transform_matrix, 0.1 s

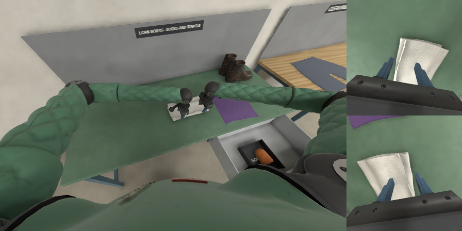R 647 -302 255, 17 4 -98, -97 -19 -17, 55. L 613 -134 258, 17 4 -98, 97 19 17, 56. Base. Head -8 54. Camera 135 -15 917, 58 -8 -81, -14 -99 0
right matrix: 0.198 -0.966 0.168 0.647 -0.980 -0.195 0.039 -0.302 -0.005 -0.173 -0.985 0.255; gripper: 0.055
left matrix: -0.194 0.966 0.170 0.613 0.981 0.191 0.035 -0.134 0.002 0.174 -0.985 0.258; gripper: 0.056
base: 0.000 0.000 0.000
head: -0.140 0.942

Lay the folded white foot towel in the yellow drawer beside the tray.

right matrix: 0.198 -0.965 0.170 0.652 -0.980 -0.195 0.038 -0.302 -0.004 -0.175 -0.985 0.229
left matrix: -0.193 0.966 0.172 0.618 0.981 0.190 0.034 -0.132 0.000 0.176 -0.984 0.231
